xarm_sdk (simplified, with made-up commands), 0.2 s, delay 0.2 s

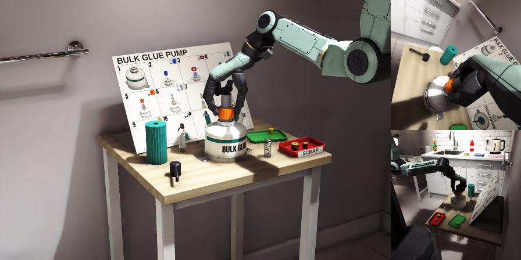R 551 112 141, -1 0 -100, 64 77 0, 36, tips 18 27 149, 31 82 150, 8 82 150, -13 48 74. Camera -647 963 607, 80 -50 -34, -53 -85 -1
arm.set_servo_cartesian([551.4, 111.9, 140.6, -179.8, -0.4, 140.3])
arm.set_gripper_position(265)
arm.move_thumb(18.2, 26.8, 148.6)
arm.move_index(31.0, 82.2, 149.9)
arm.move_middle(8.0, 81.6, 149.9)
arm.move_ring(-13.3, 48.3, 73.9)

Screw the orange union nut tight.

arm.set_servo_cartesian([550.9, 112.2, 140.6, -180.2, 0.0, 112.2])
arm.set_gripper_position(158)
arm.move_thumb(21.4, 42.8, 145.5)
arm.move_index(30.0, 74.5, 148.1)
arm.move_middle(7.8, 75.0, 147.8)
arm.move_ring(-13.3, 49.7, 69.5)
